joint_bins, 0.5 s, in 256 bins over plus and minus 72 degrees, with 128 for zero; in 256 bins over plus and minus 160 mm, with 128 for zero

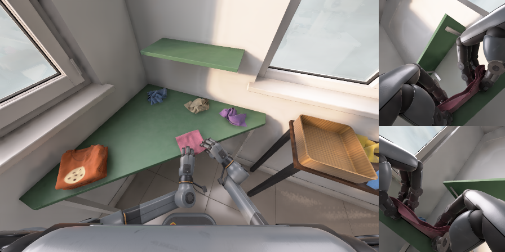R joints -15 15 -23 87 -31 39 37, 485 -75 798, 64 59 -48, 36 32 88, 8, tips 17 31 124, 24 56 125, 6 55 125, -13 55 121. L joints 4 23 -67 83 -97 -70 117, 452 0 798, 88 4 -47, -47 7 -88, 8, tips 17 -30 123, 24 -54 125, 6 -55 125, -13 -53 121. Torso joints 656. Base. Head 0 50. Camera 127 0 1406, 64 0 -77, 0 -100 0

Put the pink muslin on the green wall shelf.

128 128 128 127 128 129 128 0 128 131 128 128 125 127 128 124 127 128 124 128 128 128 128 127 128 128 129 0 128 123 128 128 132 128 128 133 128 128 131 128 128 128 128 128 128 128
